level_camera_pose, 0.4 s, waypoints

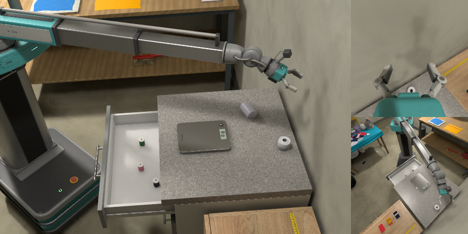R 403 990 1154, 84 36 -40, -43 -1 -90, 70. Camera 2209, -3 70 71, 100 4 0
R601748538584536460457499410070

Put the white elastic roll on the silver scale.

R601774538585534460457499410070
